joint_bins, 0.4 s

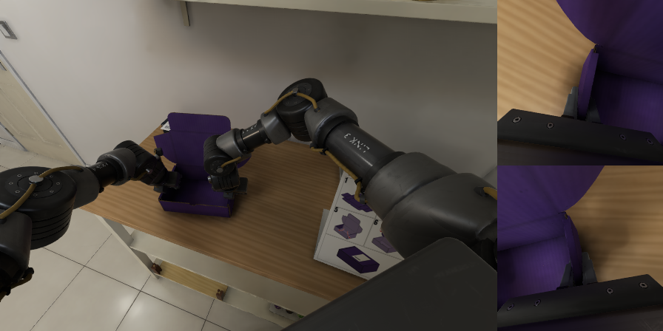R joints 86 11 -123 85 -64 -26 17, 596 -183 28, 38 -22 -90, -51 -86 0, 9. L joints 80 -6 -123 41 -37 5 -62, 714 15 24, 37 -21 -90, -51 -86 -1, 9. Torso joints 835. Base. Head -24 46. Camera 120 -33 672, 64 -28 -72, -40 -91 0

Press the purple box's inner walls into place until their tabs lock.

125 127 127 124 131 127 125 21 128 128 128 128 128 130 127 21 128 128 128 128 128 128
